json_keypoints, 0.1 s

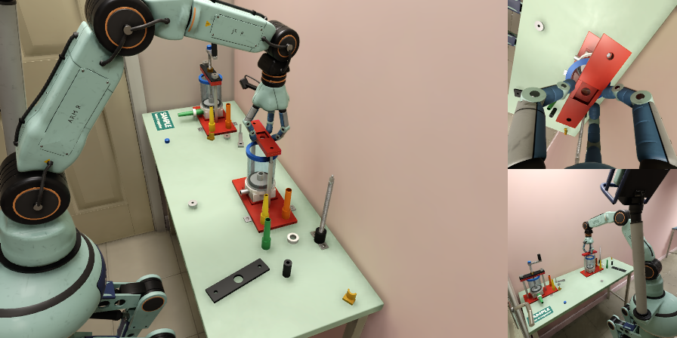R 513 77 220, -4 3 -100, 100 -1 -4, 37, tips 0 -36 147, 17 14 143, -17 14 144. Base. Camera 158 -691 741, 31 73 -60, 93 -36 3
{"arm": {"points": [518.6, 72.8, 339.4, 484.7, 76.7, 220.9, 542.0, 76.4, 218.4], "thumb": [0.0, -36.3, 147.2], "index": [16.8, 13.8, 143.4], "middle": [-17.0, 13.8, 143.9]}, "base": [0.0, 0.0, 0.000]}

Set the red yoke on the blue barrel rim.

{"arm": {"points": [518.6, 72.3, 335.9, 491.8, 76.2, 217.1, 534.7, 75.9, 215.2], "thumb": [0.0, -19.6, 141.9], "index": [19.9, 4.1, 142.3], "middle": [-20.8, 4.7, 142.9]}, "base": [0.1, 0.0, 0.000]}
